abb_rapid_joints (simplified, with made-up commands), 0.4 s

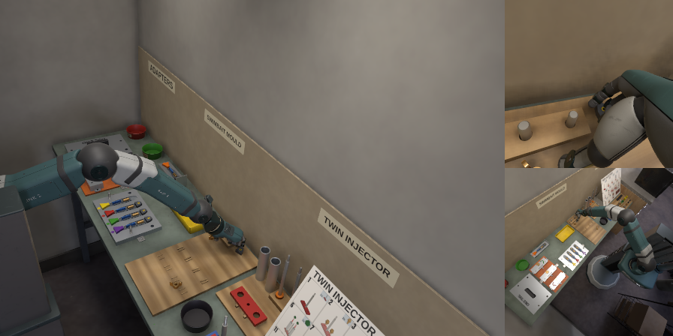R joints 104 62 74 8 39, -76 -706 35, 34 -18 -92, -69 -72 -11, 52, tips 15 1 124, 15 93 126, 7 43 74. Torso joints 628. Base. Camera -890 -76 1069, 63 -53 -57, -58 -81 12
MoveAbsJ [103.6,61.7,73.6,8.1,38.6], v10, fine, tool0;
g_MoveTo 51.8;
Set_thumb [15.4,1.1,124.5];
Set_index [15.3,92.5,125.6];
Set_middle [6.6,43.2,74.5];
Set_torso [628.4];
Set_base [0.0,0.0,0.0];

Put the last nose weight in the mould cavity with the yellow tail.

MoveAbsJ [105.0,60.3,76.6,6.6,38.4], v50, fine, tool0;
g_MoveTo 51.9;
Set_thumb [16.2,1.0,124.6];
Set_index [15.2,92.6,125.6];
Set_middle [6.6,43.2,74.6];
